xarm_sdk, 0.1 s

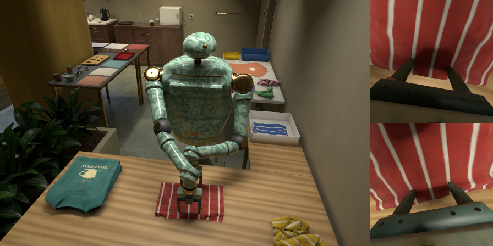R 512 34 823, 6 0 -100, -8 100 0, 84. L 357 20 823, 5 1 -100, 8 -100 -1, 84. Base. Camera 1330 155 1801, -85 -15 -51, -17 99 0
right.set_servo_cartesian([512.1, 33.9, 823.2, -180.0, 3.3, -175.5])
right.set_gripper_position(650)
left.set_servo_cartesian([356.9, 19.9, 822.9, -179.7, -2.9, 4.4])
left.set_gripper_position(648)
base.move(0.0, 0.0, 0.0)

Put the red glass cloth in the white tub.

right.set_servo_cartesian([512.4, 34.0, 814.8, -180.0, 3.5, -175.5])
left.set_servo_cartesian([356.3, 20.3, 814.5, -179.8, -3.0, 4.3])
